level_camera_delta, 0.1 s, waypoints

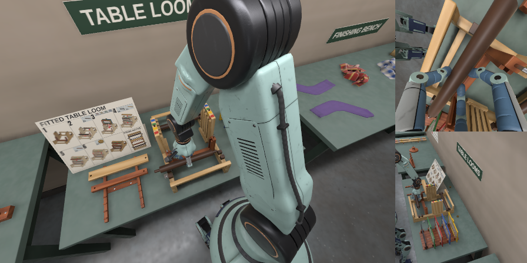R -52 638 303, 2 100 -8, -36 9 93, 34, tips 0 -29 147, 20 12 145, -20 12 145. Base. Head -31 54. Camera 779, 0 81 59, 100 0 0

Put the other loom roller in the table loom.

R518519507496500497485t500507498i500495499m502497499 B500500500 E501500
